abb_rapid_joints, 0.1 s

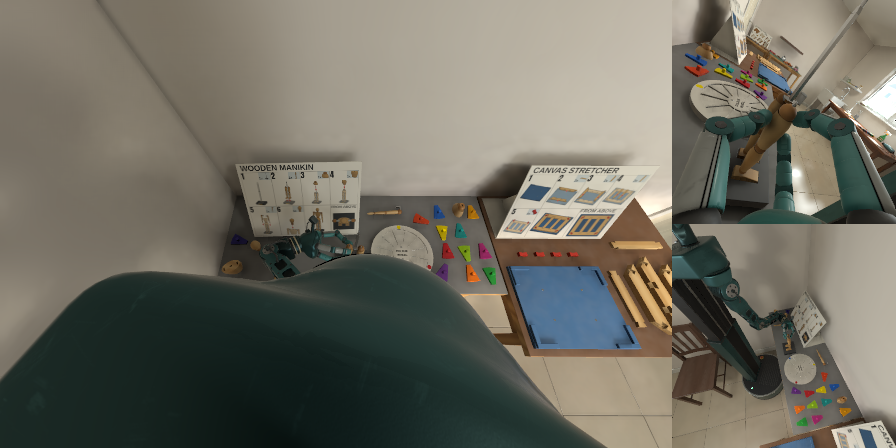R joints -66 10 61 -82 -102 -162, 331 91 923, 20 -98 -2, -98 -20 7, 26, tips 0 -25 153, 17 10 152, -17 10 151. Torso joints 746. Base. Head 23 64. Camera 87 25 1620, 41 18 -90, 39 -92 0
MoveAbsJ [-65.8,10.4,60.6,-82.0,-102.5,-162.0], vmax, fine, tool0;
g_MoveTo 25.7;
Set_thumb [0.0,-24.7,152.8];
Set_index [16.6,9.6,151.8];
Set_middle [-16.9,9.7,150.8];
Set_torso [745.6];
Set_base [0.0,0.0,0.0];
Set_head [23.2,63.5];

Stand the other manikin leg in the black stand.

MoveAbsJ [-65.9,10.6,59.4,-81.8,-102.4,-161.0], vmax, fine, tool0;
g_MoveTo 10.4;
Set_thumb [1.0,-9.7,146.8];
Set_index [9.7,-1.4,146.6];
Set_middle [-15.9,1.7,148.8];
